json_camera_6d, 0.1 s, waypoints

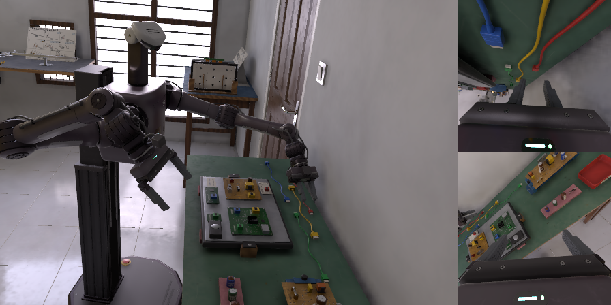R -139 98 1006, 57 75 33, -40 61 -69, 110. L 306 172 1474, 18 88 -45, 96 -5 29, 36. Base. Camera 768, 9 -91 -40
{"right": {"position": [-0.139, 0.098, 1.006], "rotation": [0.715, -0.263, -0.648, -0.399, 0.608, -0.687], "gripper": 0.110}, "left": {"position": [0.306, 0.172, 1.474], "rotation": [-0.231, 0.481, 0.846, 0.956, -0.050, 0.289], "gripper": 0.036}, "base": [0.000, 0.000, 0.000]}

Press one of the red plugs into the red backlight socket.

{"right": {"position": [-0.139, 0.098, 1.006], "rotation": [0.714, -0.265, -0.648, -0.398, 0.608, -0.687], "gripper": 0.110}, "left": {"position": [0.306, 0.174, 1.474], "rotation": [-0.234, 0.481, 0.845, 0.956, -0.046, 0.291], "gripper": 0.036}, "base": [0.000, 0.000, 0.000]}
